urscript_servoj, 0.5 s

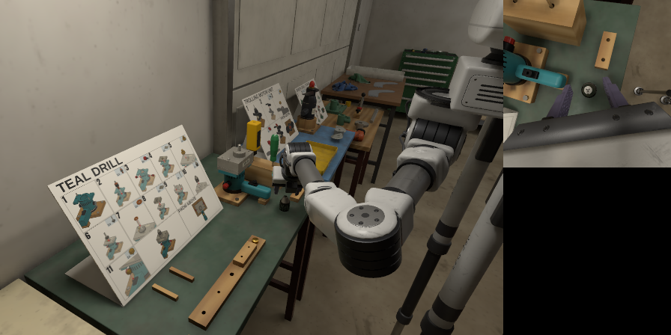R joints -85 82 105 141 104 54 5, 585 -40 72, 25 -48 -84, -88 -48 1, 57. Torso joints 669. Base. Camera 302 756 593, 41 -78 -47, -87 -49 5
servoj([-1.4785, 1.4293, 1.8349, 2.4524, 1.8100, 0.9441, 0.0907])
rq_move(123)
set_torso([0.669])
set_base([0.000, 0.000, 0.0000])

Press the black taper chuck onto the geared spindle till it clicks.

servoj([-1.4758, 1.3808, 1.9471, 2.4111, 1.9284, 0.9039, 0.1032])
set_base([0.000, 0.000, -0.0006])
